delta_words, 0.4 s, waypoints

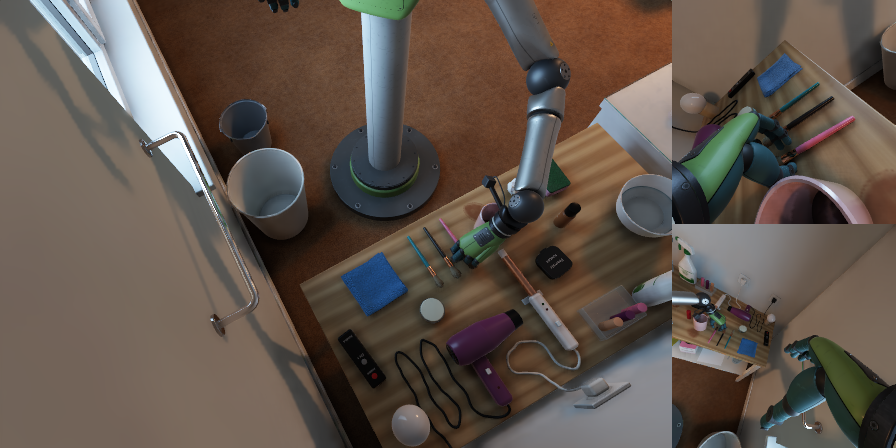R -132 471 639, 0 100 0, 24 0 -97, 96, tips 15 -12 123, 21 106 124, 4 106 125, -13 107 122, -28 104 102. L 240 1088 365, 0 100 1, 88 0 48, 27, tips 15 -26 124, 24 -68 125, 7 -68 125, -10 -40 66, -21 -39 60. Camera 1112, -9 92 38, 100 10 0

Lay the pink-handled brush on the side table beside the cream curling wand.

L down 10 tipaway 0 open 1t500500500i500501500m500501500r501500500l500500500
